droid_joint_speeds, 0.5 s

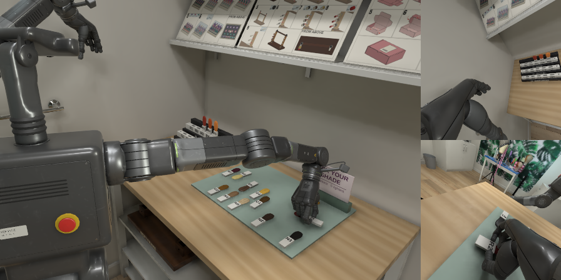R joints 68 95 -109 32 114 -104 172, -1 -772 16, -20 -10 -97, -54 84 2, 10, tips 18 29 106, 18 64 108, 6 44 67, -10 40 59, -21 40 53. L joints 136 -9 -69 39 88 -90 25, 510 -123 508, 7 -4 -100, -86 50 -8, 96, tips 15 12 123, 21 -106 124, 4 -106 125, -13 -107 122, -28 -104 102. Torso joints 224. Base. Camera -660 -179 650, 87 -30 -39, -31 -95 3

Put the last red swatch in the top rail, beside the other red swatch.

[0.02, 0.05, 0.14, 0.05, -0.13, -0.07, 0.03, 1.00, 0.000, 0.000, 0.000, 0.000, 0.000, 0.000, 0.000, 0.002, -0.007, -0.002, 0.003, -0.003, -0.001, 0.002, -0.002, 0.00, 0.00, 0.00, 0.00, 0.00, 0.00, 0.00, 0.00, 0.000, 0.000, 0.000, 0.000, 0.000, 0.000, 0.000, 0.000, 0.000, 0.000, 0.000, 0.000, 0.000, 0.000, 0.000, 0.000, 0.000, 0.000, 0.000]
